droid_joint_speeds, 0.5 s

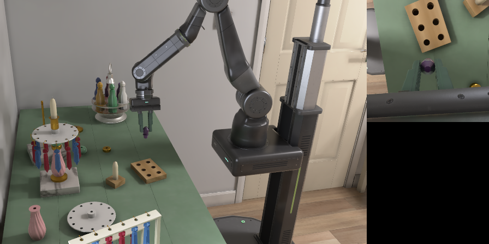R joints 8 34 97 19 52 69, 472 -62 147, 0 26 -97, 100 1 0, 23. Torso joints 449. Base. Camera 785 1353 867, -28 -86 -43, -96 29 6

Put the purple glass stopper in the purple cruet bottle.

[0.46, -0.12, -0.41, -0.12, 0.58, -0.11, 1.00, 0.000, 0.000, 0.000, 0.000]
